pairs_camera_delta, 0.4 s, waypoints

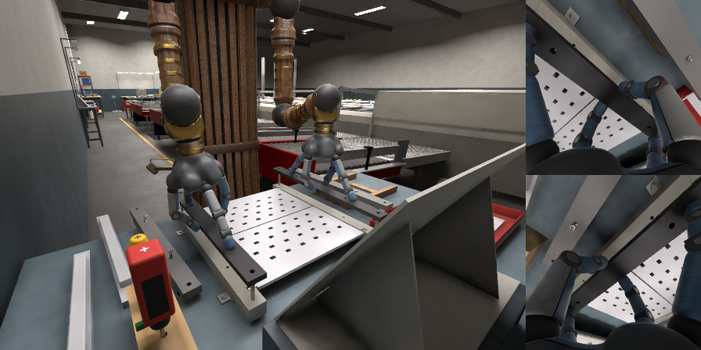R -142 115 615, 9 92 39, 82 -29 49, 34, tips 0 -26 178, 134 0 166, 0 27 178, -134 0 167. L 189 37 827, 0 94 34, 83 -19 53, 33, tips 0 26 178, 138 0 163, 0 -27 178, -133 0 168. Base. Camera 420, 0 -94 -33

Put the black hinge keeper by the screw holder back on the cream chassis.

R: position x=-1 y=+3 z=+1 grip=-15 thumb thumb_x=+0 thumb_y=+23 thumb_z=-13 index index_x=-7 index_y=+0 index_z=+5 middle middle_x=+0 middle_y=-31 middle_z=-19 ring ring_x=+8 ring_y=+0 ring_z=+5 | L: position x=+1 y=+3 z=+0 rotation rx=-0.8 ry=+0.0 rz=+0.1 grip=-15 thumb thumb_x=+0 thumb_y=-22 thumb_z=-13 index index_x=-7 index_y=+0 index_z=+6 middle middle_x=+0 middle_y=+33 middle_z=-21 ring ring_x=+4 ring_y=+0 ring_z=+2 | base forward=+0 left=+0 turn_left=+0.0
